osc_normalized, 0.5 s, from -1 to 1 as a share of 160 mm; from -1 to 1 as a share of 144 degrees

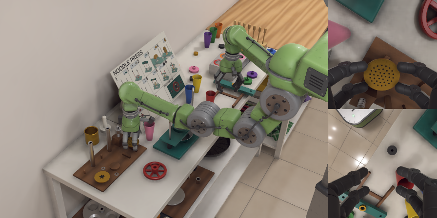R 540 -75 150, 0 1 -100, 56 83 1, 47, tips 18 -31 146, 18 32 147, -18 32 146, -18 -31 146. L 594 395 45, 0 0 -100, -75 66 0, 43, tips 19 29 131, 18 -30 131, -18 -30 131, -18 28 131. Base. Camera -477 1083 1216, 62 -49 -62, -61 -79 1

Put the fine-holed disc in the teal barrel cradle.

[0.000, 0.000, 0.000, 0.000, 0.000, 0.000, 0.40, 0.000, 0.017, 0.003, 0.000, -0.015, 0.000, 0.000, -0.015, 0.004, 0.000, 0.009, 0.007, 0.186, -0.238, 0.706, 0.004, -0.003, 0.047, 0.56, 0.000, 0.000, 0.000, 0.000, 0.000, 0.000, 0.000, 0.000, 0.000, 0.000, 0.000, 0.000, 0.000, 0.000, 0.000]
